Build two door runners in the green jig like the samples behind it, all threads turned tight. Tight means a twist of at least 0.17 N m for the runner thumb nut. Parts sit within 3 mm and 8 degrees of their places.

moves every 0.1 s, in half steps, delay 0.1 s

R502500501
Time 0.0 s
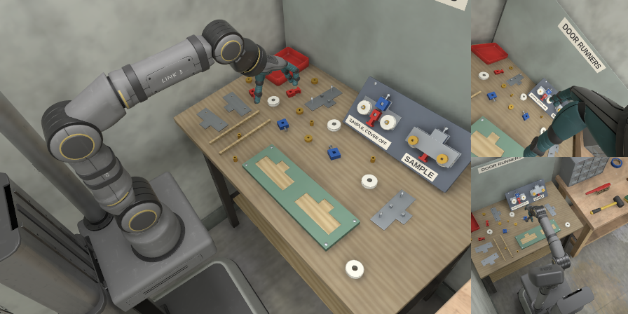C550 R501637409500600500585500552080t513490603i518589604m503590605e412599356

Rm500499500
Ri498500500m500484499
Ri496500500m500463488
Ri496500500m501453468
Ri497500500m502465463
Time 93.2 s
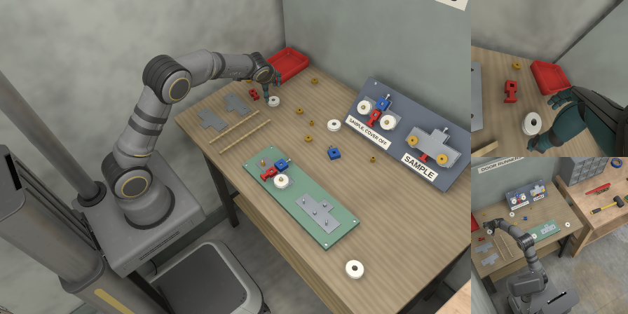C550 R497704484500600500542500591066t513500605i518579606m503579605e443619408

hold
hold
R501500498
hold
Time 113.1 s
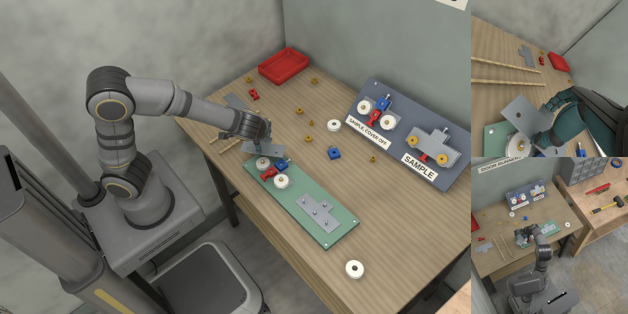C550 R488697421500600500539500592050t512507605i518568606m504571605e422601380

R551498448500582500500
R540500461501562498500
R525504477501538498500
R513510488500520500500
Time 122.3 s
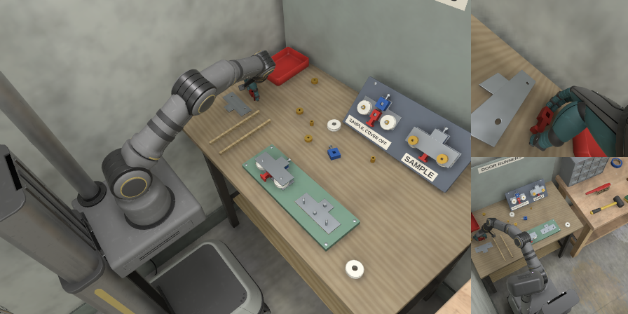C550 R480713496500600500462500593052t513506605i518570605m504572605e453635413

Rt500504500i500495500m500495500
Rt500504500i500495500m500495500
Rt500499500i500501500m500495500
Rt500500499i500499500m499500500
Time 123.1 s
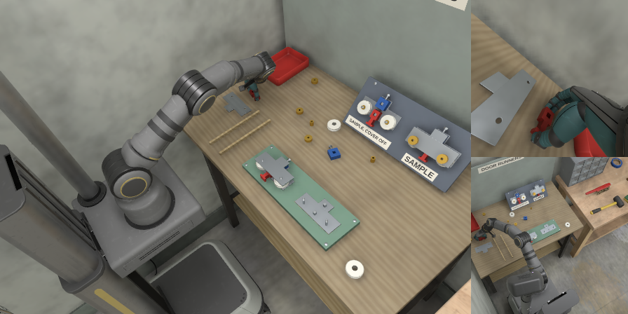C550 R480714496500600500462500593043t513509604i518565605m504566605e453635414

Rt501522497i499486498m500492499
Rt502522497
R500492500
R500480500
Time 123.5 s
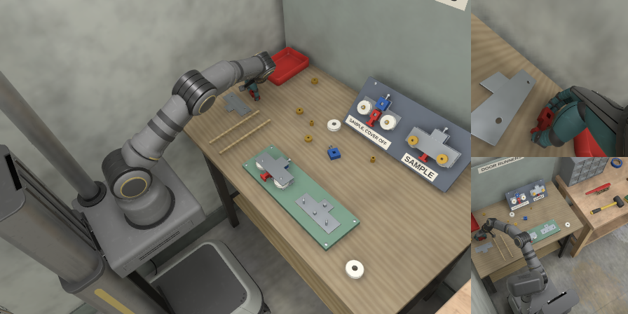C550 R480714496500600500462500593042t512510604i517564605m503565605e453635414

R500458500
R501434498
R503420486500504500500
R507422469499508502500
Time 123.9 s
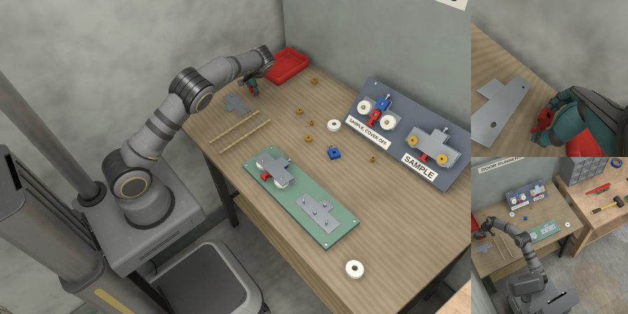C550 R480707496500600500462500593042t513510604i517565605m503565605e452632413

R517440436497518501500
R530462400497528503500
R539482369497538503500
R544494348494544504500
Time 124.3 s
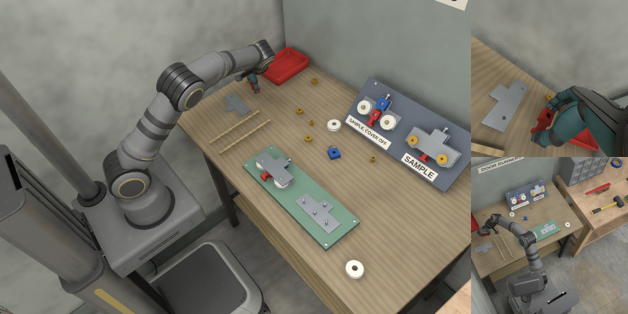C550 R483697485499600499473501596042t513510604i517565605m503565605e449623406

R546498338494548504500
R547500334494550504500
R547500334494550504500
R547500334494548506500
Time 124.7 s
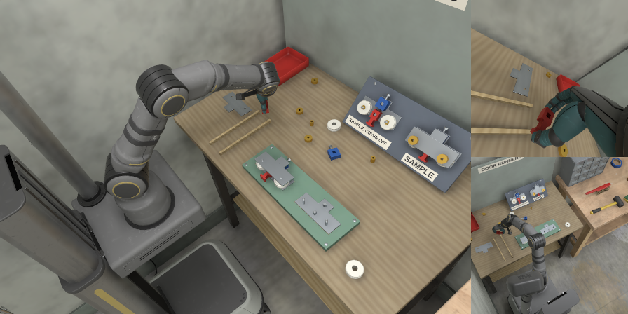C550 R491697459496600497500503600042t513510604i517565605m503565605e444613391

R547500334495548507500
R547500334495548507500
R547500334496550505500t500522496
R547500334496550505500
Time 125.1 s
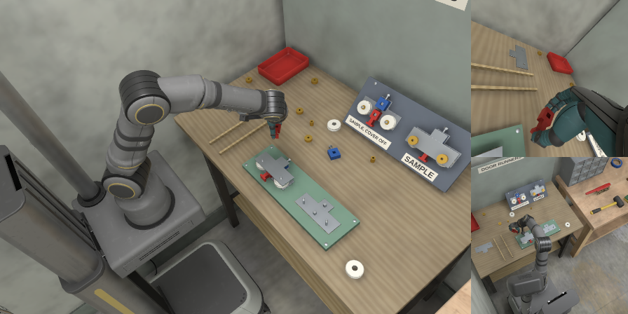C550 R498697431492600496528506596042t513510604i517565605m503565605e437608382

R547500334497548508500
R549500335497548508500
R549500335497548508500
R549500335498548506500
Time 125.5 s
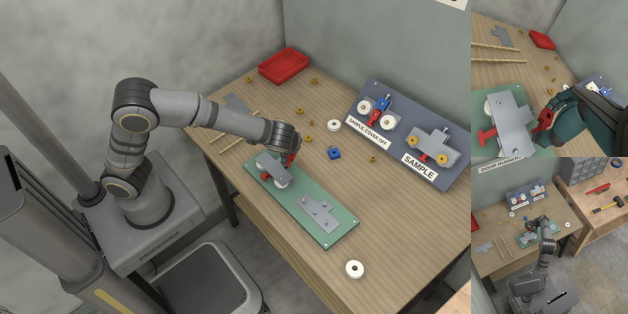C550 R506697404487599498553508584042t512510604i517564605m503565605e435606376

R545500340498548506500
R542500347498546506500
R536510371498538506500
R527526401499528504500
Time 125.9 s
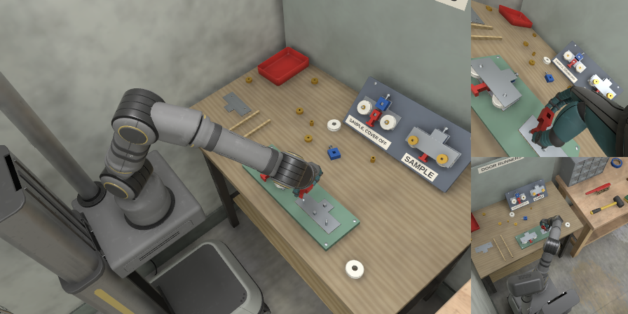C550 R514697378484599501573511567042t512510604i517564605m503565605e437608370

R518538438499518502500
R509542469500510500500
R504534489
hold
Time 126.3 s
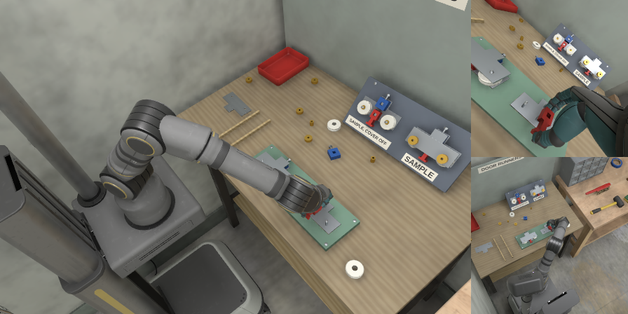C550 R516703367483598503580512559042t512510604i517564605m503565605e441612366

hold
Rt502521497
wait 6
R501500503
hold
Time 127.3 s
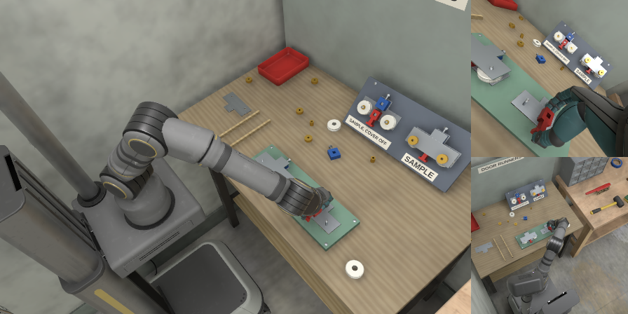C550 R516704367483598503580512559042t512510604i517564605m503565605e442613365

hold
R501500504500502500500
R504502508500504500500
R505504510501506503500
R504508508
R503510503
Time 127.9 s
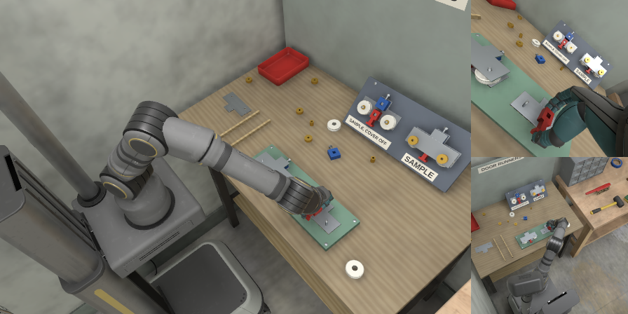C550 R517705368483598504581512557042t512510604i517564605m503565605e442613365

R500510500
R500508500
R497504501
R497502501
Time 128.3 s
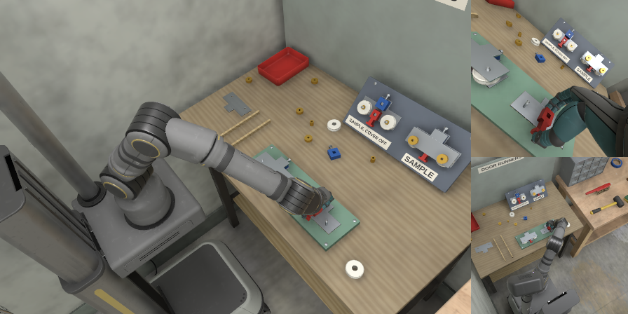C550 R517706369482598504582513556042t512510604i517564605m503565605e443613365

R496504501
R497504501499500496500
R497504503500500489500
R497502503497500484500
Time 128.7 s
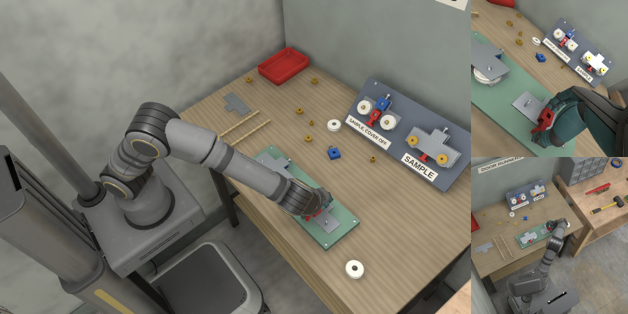C550 R516707369482598504582512556042t512509604i517564605m503565605e443613365

R495504502497500480500
R496506501497500480500t503522496i500486497
R497510501496500482500
R497512501497500486500
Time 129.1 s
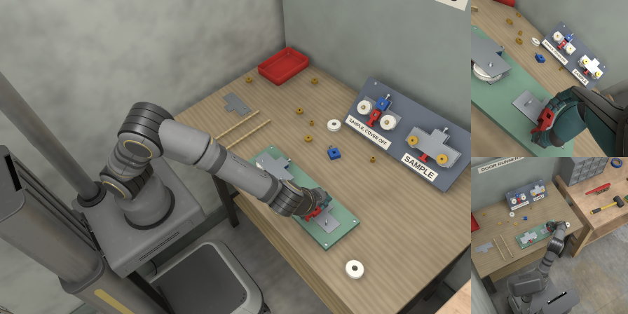C550 R516708369493600503583505556042t512509604i517564605m503565605e440612364

R499512502
R499510502499500496500
hold
R500504500
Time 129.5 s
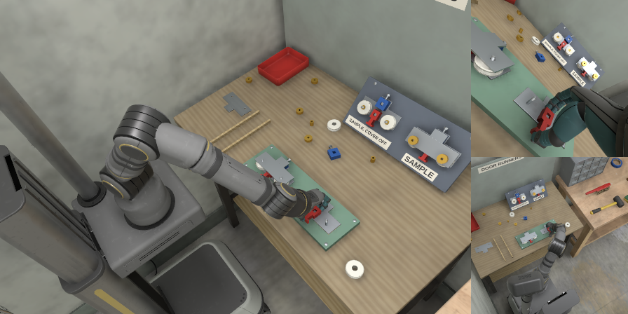C550 R516710369499600501583500556042t513509604i517564605m503565605e439611362

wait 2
Rt501519498i500488498m500494499
R499502502t500508499i500495499m500497499
R499500502t500499500i500501500m500501500
Rt500499500i500501500m500501500
R502498501t500499500i500501500m500502500
R502496501t500498500i500502500m500502500
R502484501t500496500i500505500m500505500
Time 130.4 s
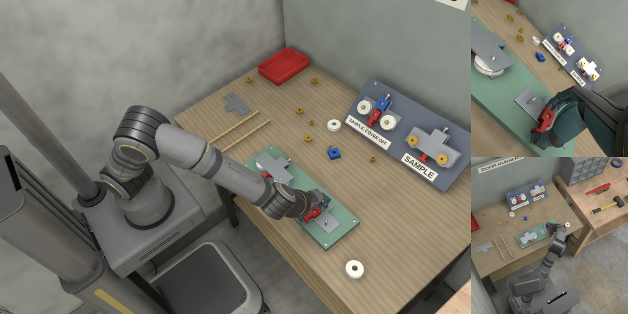C550 R516710369499600501583500556046t513507604i518566605m503567605e438611362

R501470503t500495500i500507500m500507500
R502448505t500498500m500505500
R507432515500504500500t500501500
R519438543500510500500
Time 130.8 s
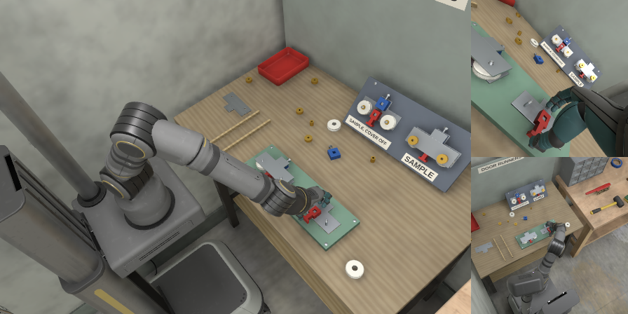C550 R516706369499600501583500556057t513503604i518572605m503573605e437610364

R532456575500516500500
R549476611498524499500
R561490637498530499500
R569496655498534499500
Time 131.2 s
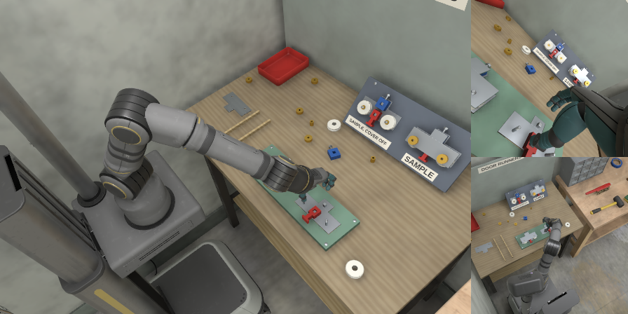C550 R520697379499600501587500550056t513504604i518573605m503573605e435607370

R572500660501534498500
R569504655501534498500
R561512643501532498500
R546534613499524497500
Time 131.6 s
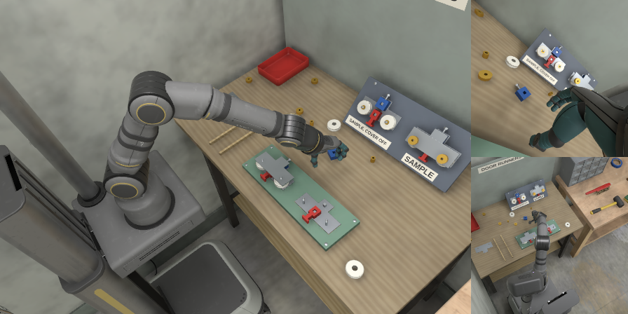C550 R532697404499600501595501532056t513504604i518573605m503573605e441610386

R533554578499516497500
R519560541
R508552518
R502534505500502500500
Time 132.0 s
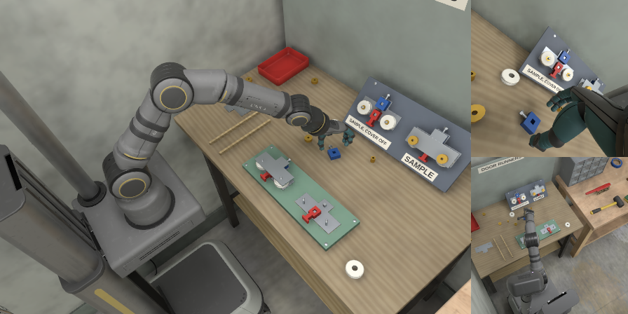C550 R538704419500600500598500522056t513504604i518573605m503573605e447618400

hold
hold
hold
hold
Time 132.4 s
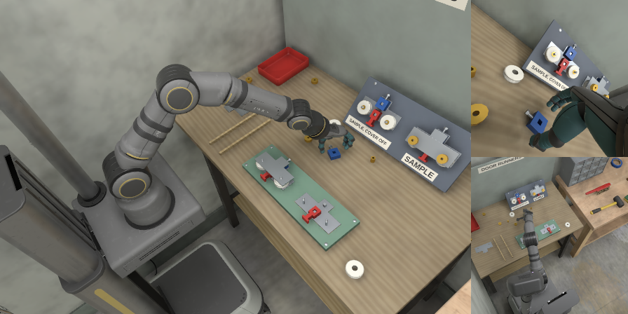C550 R539709420500600500598500521056t513504604i518573605m503573605e448620401

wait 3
R500506500t500503500i500497500m500497500
R500512500t500506500i500495500m500495500
R501518498i500495500m500495500
R501522498t500505500i500495500m500495500
R500522500t500505500i500495500m500495500
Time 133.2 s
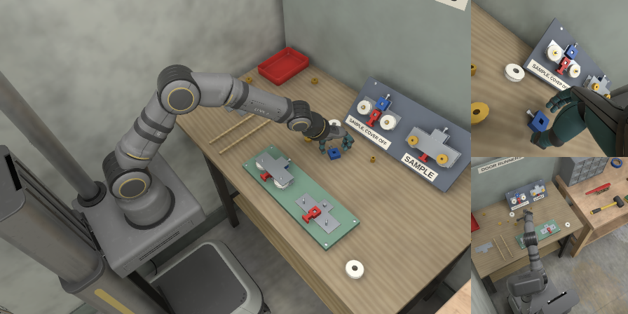C550 R539710420500600500598500521047t513509604i518569605m503569605e449620401

R500518500i500495500m500495500
Rt500504500i500495500m500495500
Rt500504500i500495500m500495500
Rt500504500i500495500m500495500
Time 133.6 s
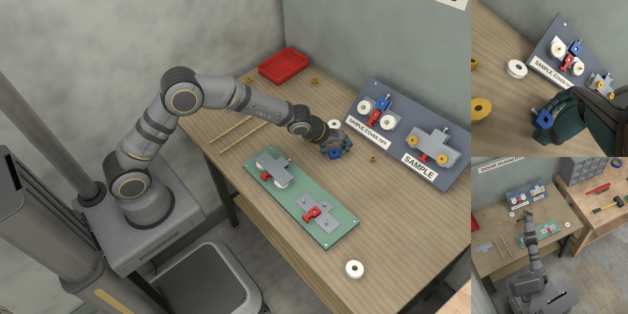C550 R539713420500600500598500521037t513514604i518563605m503563605e450622401

Rt500504500i500495500m500494500
Rt500504500i500495500m500494500
R500500500t500501500i500495500m500494500
Rt500504499i500498499m500499499
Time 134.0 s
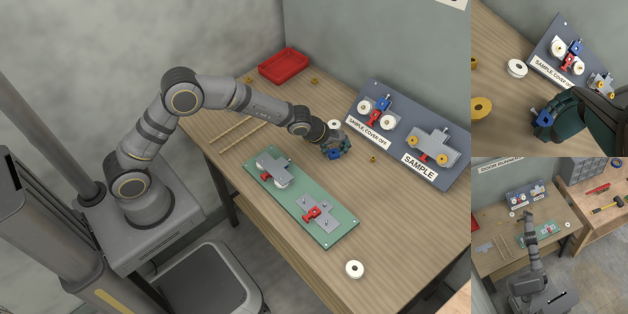C550 R539714420500600500598500521027t513517605i517558605m503557606e450622401

Rt501513497i500494498m500497498
Rt501521495i500490497m500495498
Rt501521494i500488496m501494497
Rt501521494i499487496m501492497
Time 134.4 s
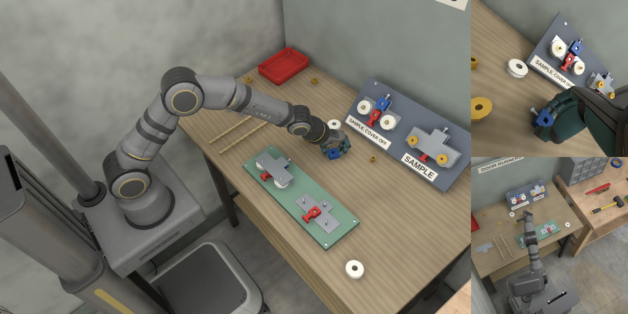C550 R539714420500600500598500521025t513519604i518556605m503557605e450622401

hold
R500492500
R500480500
R501458498
